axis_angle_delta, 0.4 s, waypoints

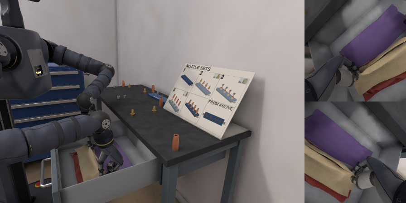R 408 -272 689, -42 -17 -89, 83 34 -45, 0, tips 17 41 123, 23 57 124, 7 55 124, -10 42 56, -22 42 51. L 322 -61 689, -42 -17 -89, -83 -33 46, 0, tips 15 -45 122, 25 -53 126, 5 -60 123, -10 -43 56, -22 -42 51. Base. Camera 496 -831 1147, 15 94 -30, 99 -14 3

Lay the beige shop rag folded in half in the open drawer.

right position: 0.1 0.0 -0.4; gripper: 0.0; thumb: 0.0 1.3 -0.6; index: -0.1 -0.8 -0.3; middle: -0.1 -0.7 -0.3; ring: 0.0 -0.1 0.1; little: 0.0 0.0 0.0
left position: 0.2 0.0 -0.5; rotation: -0.10 -0.95 0.28 0.1; thumb: 0.2 -1.3 -0.6; index: -0.4 1.1 -0.4; middle: 0.0 0.3 -0.1; ring: 0.0 0.0 0.0; little: 0.0 0.1 0.0
base: 0.0 0.0 0.0
